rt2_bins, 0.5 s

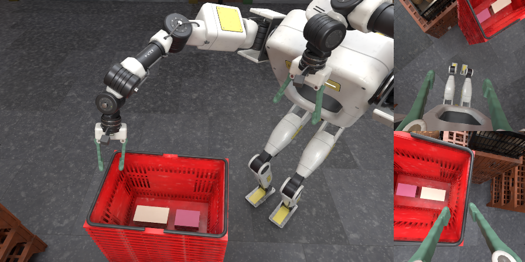R 848 -323 922, 33 15 -93, 84 -51 22, 49. L 350 55 1137, 0 0 -100, 0 -100 0, 124. Camera 1000 290 1669, -48 -51 -72, -73 68 0

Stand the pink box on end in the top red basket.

0 105 166 119 129 127 194 126 128 128 128 128 128 128 0
